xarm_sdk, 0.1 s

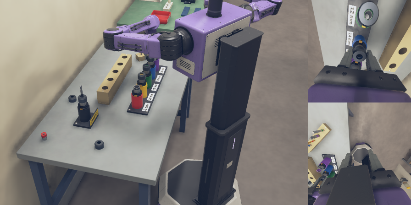R 390 -419 274, 0 0 -100, -68 -73 0, 54. L 445 12 145, 0 0 -100, 83 56 0, 41. Base. Camera -848 1182 1125, 59 -55 -60, -67 -74 1
right.set_servo_cartesian([389.8, -419.3, 273.8, -179.9, 0.1, -42.8])
right.set_gripper_position(485)
left.set_servo_cartesian([445.0, 12.4, 145.2, 180.0, 0.1, 123.8])
left.set_gripper_position(372)
base.move(0.0, 0.0, 0.0)

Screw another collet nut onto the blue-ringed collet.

right.set_servo_cartesian([390.0, -419.6, 273.3, -179.9, 0.1, -42.8])
left.set_servo_cartesian([446.5, 12.7, 143.0, 180.0, 0.1, 86.3])
left.set_gripper_position(6)
